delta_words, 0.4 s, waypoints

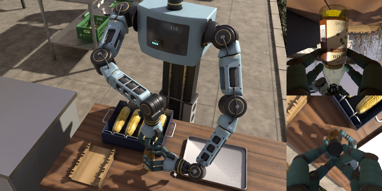R 27 879 748, 0 100 1, 84 0 54, 23, tips 18 -18 130, 19 21 130, -19 6 130, -19 -3 130. L 21 973 761, -88 12 47, -47 0 -88, 42, tips 19 28 130, 19 -30 131, -19 -30 131, -19 28 130. Base. Camera 1068, 0 64 77, 100 1 0

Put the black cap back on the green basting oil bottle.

R left 13 down 1 near 2 cw 43 close 15t501527488i501460475m500463470r500537468 L down 1 tipaway 0 close 15t500470488i500546476m500546477r500456477 B500500500
